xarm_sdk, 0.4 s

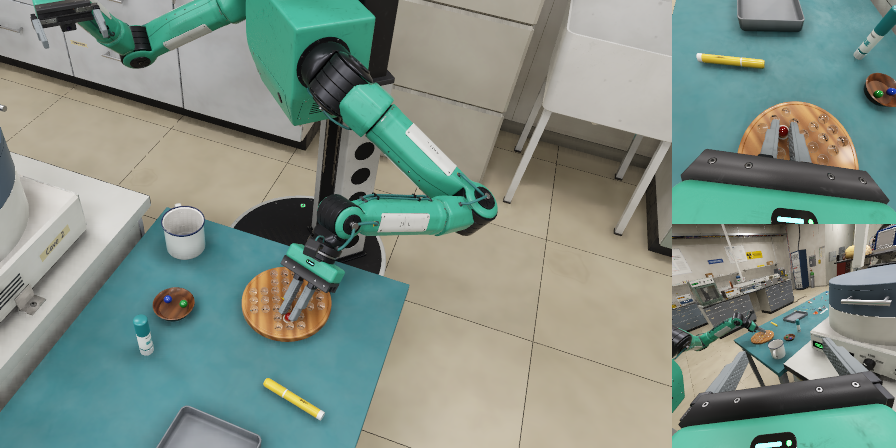R 577 -19 312, -5 99 -15, 100 5 -3, 110. L 347 629 37, 60 32 -73, 46 -89 -1, 15. Camera 659 1272 1001, -37 -60 -71, -89 44 9
right.set_servo_cartesian([576.7, -19.0, 312.4, -169.9, -81.1, 82.6])
right.set_gripper_position(850)
left.set_servo_cartesian([346.9, 629.3, 36.6, -179.3, -43.1, 26.7])
left.set_gripper_position(112)

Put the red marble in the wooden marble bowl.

right.set_servo_cartesian([576.6, -19.0, 312.5, -170.0, -81.1, 82.8])
left.set_servo_cartesian([359.9, 620.6, 68.9, -179.8, -42.1, 29.9])
left.set_gripper_position(84)
